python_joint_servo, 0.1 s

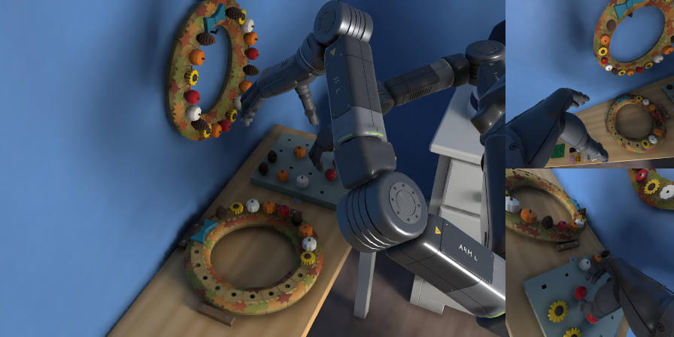R joints 48 86 -47 122 67 -51 26, 442 -351 80, 0 0 -100, 96 26 0, 38, tips 15 20 124, 24 73 125, 6 73 125, -10 40 66, -22 39 59. L joints 137 9 -79 71 88 -102 62, 500 -13 481, 0 0 -100, -100 0 0, 96, tips 15 12 123, 21 -106 124, 4 -106 125, -13 -107 122, -28 -104 102. Torso joints 193. Base. Camera 315 853 1139, 21 -72 -66, -97 -23 -5
right.servo_j([0.835, 1.500, -0.827, 2.133, 1.178, -0.886, 0.455])
right.gripper.move(0.038)
right.move_thumb(0.015, 0.020, 0.124)
right.move_index(0.024, 0.073, 0.125)
right.move_middle(0.006, 0.073, 0.125)
right.move_ring(-0.010, 0.040, 0.066)
right.move_little(-0.022, 0.039, 0.059)
left.servo_j([2.397, 0.158, -1.374, 1.233, 1.535, -1.773, 1.075])
left.gripper.move(0.096)
left.move_thumb(0.015, 0.012, 0.123)
left.move_index(0.021, -0.106, 0.124)
left.move_middle(0.004, -0.106, 0.125)
left.move_ring(-0.013, -0.107, 0.122)
left.move_little(-0.028, -0.104, 0.102)
torso.move(0.193)
base.move(0.000, 0.000, 0.000)

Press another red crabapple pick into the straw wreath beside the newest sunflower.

right.servo_j([0.829, 1.502, -0.832, 2.129, 1.175, -0.874, 0.453])
right.move_little(-0.021, 0.039, 0.059)
